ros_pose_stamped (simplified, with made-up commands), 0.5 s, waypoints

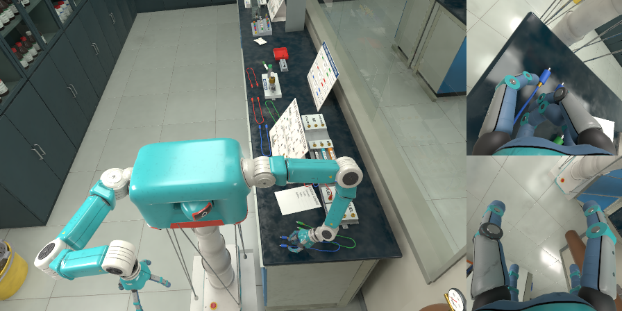R 401 -120 1290, 0 0 -100, 0 100 0, 126, tips 0 -73 123, 72 0 123, 0 72 123, -72 0 123. L 105 397 889, -10 -71 -70, -9 -70 71, 0, tips 0 -17 96, 20 0 123, 0 17 69, -20 0 123. Base. Camera 731 227 2226, -67 -5 -74, 3 100 -8
right_pose: {position: {x: 0.4008, y: -0.1202, z: 1.2898}, orientation: {x: 0.000, y: -1.000, z: 0.000, w: 0.001}}
right_gripper: {position: 0.1261}
right_thumb: {thumb_x: 0.0000, thumb_y: -0.0726, thumb_z: 0.1232}
right_index: {index_x: 0.0724, index_y: 0.0000, index_z: 0.1233}
right_middle: {middle_x: 0.0000, middle_y: 0.0724, middle_z: 0.1233}
right_ring: {ring_x: -0.0724, ring_y: 0.0000, ring_z: 0.1233}
left_pose: {position: {x: 0.1049, y: 0.3970, z: 0.8885}, orientation: {x: 0.920, y: -0.059, z: -0.029, w: 0.385}}
left_gripper: {position: 0.0000}
left_thumb: {thumb_x: 0.0000, thumb_y: -0.0168, thumb_z: 0.0962}
left_index: {index_x: 0.0196, index_y: 0.0000, index_z: 0.1234}
left_middle: {middle_x: 0.0000, middle_y: 0.0165, middle_z: 0.0693}
left_ring: {ring_x: -0.0198, ring_y: 0.0000, ring_z: 0.1231}
base: {forward: 0.0000, left: 0.0000, turn_left: 0.000}

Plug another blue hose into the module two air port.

right_pose: {position: {x: 0.4008, y: -0.1201, z: 1.2898}, orientation: {x: 0.000, y: -1.000, z: 0.000, w: 0.001}}
right_thumb: {thumb_x: 0.0000, thumb_y: -0.0725, thumb_z: 0.1232}
left_pose: {position: {x: 0.1007, y: 0.3890, z: 0.8676}, orientation: {x: 0.921, y: -0.055, z: -0.027, w: 0.386}}
left_thumb: {thumb_x: 0.0000, thumb_y: -0.0233, thumb_z: 0.0852}
left_index: {index_x: 0.0197, index_y: 0.0000, index_z: 0.1234}
left_middle: {middle_x: 0.0000, middle_y: 0.0175, middle_z: 0.0788}
left_ring: {ring_x: -0.0206, ring_y: 0.0000, ring_z: 0.1230}
base: {forward: 0.0002, left: 0.0000, turn_left: 0.000}
